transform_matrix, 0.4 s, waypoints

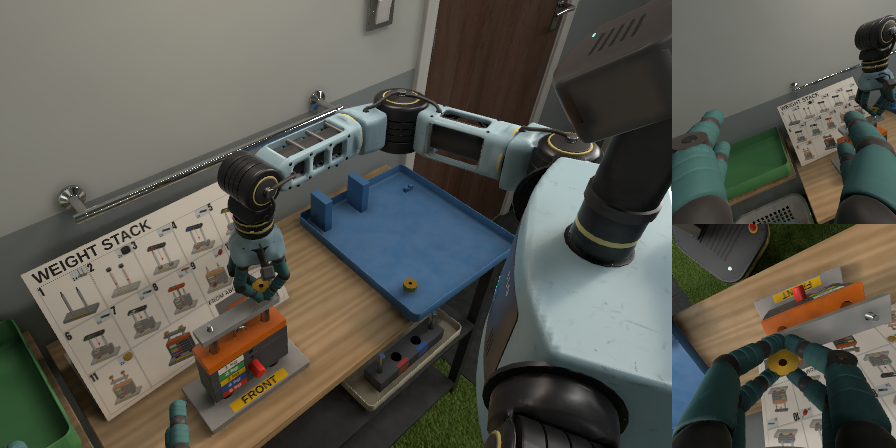R 483 -44 231, 0 0 -100, 77 64 0, 0, tips 20 -6 129, 19 7 130, -19 10 130, -19 -12 131. L 444 322 416, 77 -63 -7, -62 -72 -32, 112, tips 19 66 131, 19 -66 131, -19 -66 131, -19 66 131. Base. Camera 190 451 871, 24 -71 -66, -94 -34 3
right matrix: -0.639 0.769 0.001 0.483 0.769 0.639 -0.003 -0.044 -0.003 -0.001 -1.000 0.231; gripper: 0.000; thumb: 0.020 -0.006 0.129; index: 0.019 0.007 0.130; middle: -0.019 0.010 0.130; ring: -0.019 -0.012 0.131
left matrix: -0.147 -0.618 0.773 0.444 -0.289 -0.720 -0.631 0.322 0.946 -0.316 -0.072 0.416; gripper: 0.112; thumb: 0.019 0.066 0.131; index: 0.019 -0.066 0.131; middle: -0.019 -0.066 0.131; ring: -0.019 0.066 0.131
base: 0.000 0.000 0.000

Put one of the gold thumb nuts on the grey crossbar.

right matrix: -0.639 0.769 0.001 0.482 0.769 0.639 -0.003 -0.046 -0.003 -0.001 -1.000 0.228; thumb: 0.019 0.003 0.125; index: 0.019 -0.011 0.121; middle: -0.019 -0.006 0.122; ring: -0.019 0.007 0.122
left matrix: -0.148 -0.617 0.773 0.444 -0.290 -0.720 -0.631 0.322 0.945 -0.318 -0.073 0.416
